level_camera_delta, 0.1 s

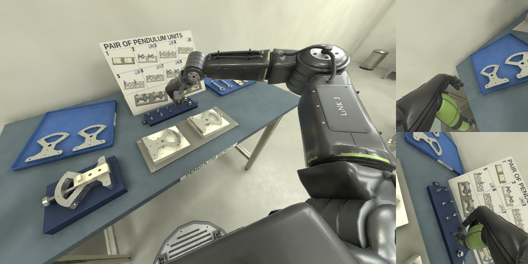R -86 347 503, 10 95 29, -91 -3 42, 0, tips 15 38 124, 16 56 126, 6 44 69, -10 41 61, -21 40 55. L -583 228 139, 0 100 1, 57 0 -82, 80, tips 15 1 124, 24 -95 125, 7 -94 125, -10 -40 66, -22 -39 60. Base. Camera 408, 0 74 68, 100 0 0

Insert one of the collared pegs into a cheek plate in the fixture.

R531491480499500501501t501505499i501495498m500500500r500500500l500500500 L500500500500500500500t500500500i500499500m500500500r500500500l500500499 B500500500
